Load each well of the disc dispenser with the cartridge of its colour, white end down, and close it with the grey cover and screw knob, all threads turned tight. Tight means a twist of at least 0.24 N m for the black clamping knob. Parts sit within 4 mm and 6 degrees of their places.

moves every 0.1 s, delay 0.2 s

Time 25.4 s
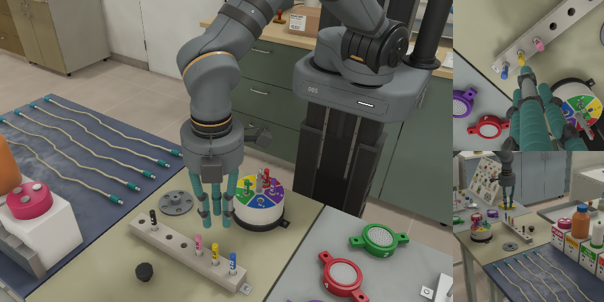C536 R493626365501600501412500548026e529519392

R500527500
R500521501
R500515501
R500507500
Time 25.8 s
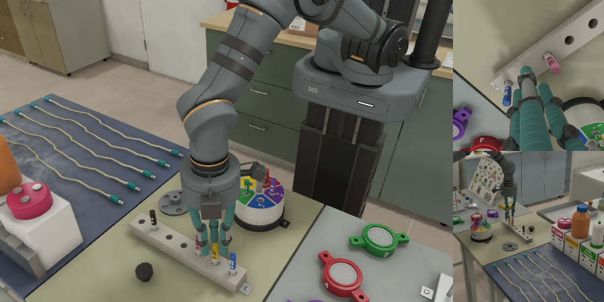C536 R493640364500600501411500546026e526527390

hold
hold
R500500500500500500482
hold
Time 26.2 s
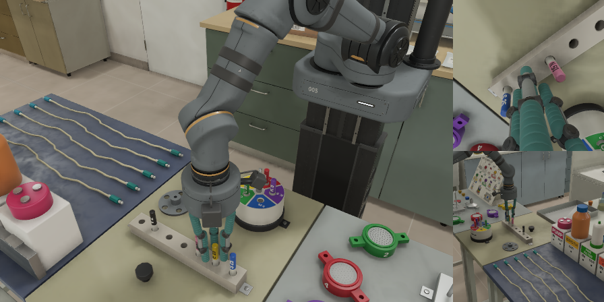C536 R493643364500600500411500546026e526528389

hold
hold
hold
hold
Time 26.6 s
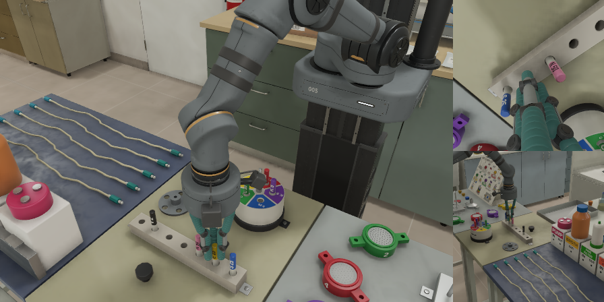C536 R492643364500600500411500546011e526528389

R500499500
R500491500500500500496
R500481500
R501471501500498500500
